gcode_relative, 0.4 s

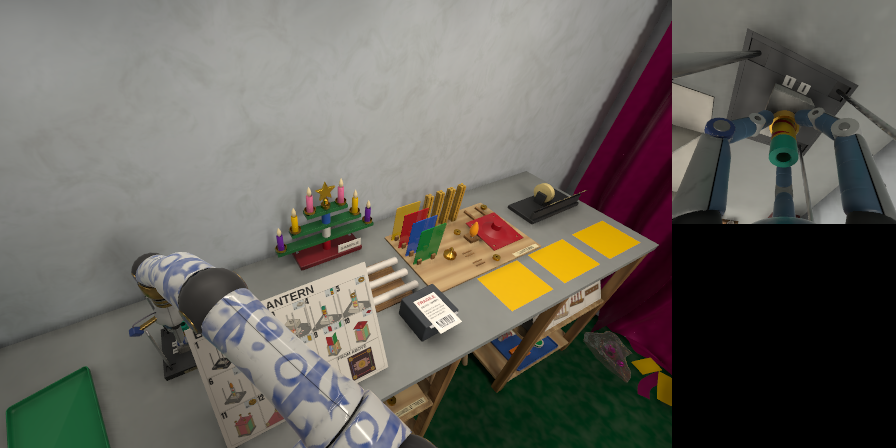R 630 251 67, 1 -1 -100, 99 -13 1, 29, tips 0 -22 146, 20 11 146, -20 11 146. Base. Camera 16 113 858, 68 -34 -65, -45 -89 0

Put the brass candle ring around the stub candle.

G91 G1 X-0.3 Y0.0 Z-5.2 A0.0 B0.0 C0.0 S14.1
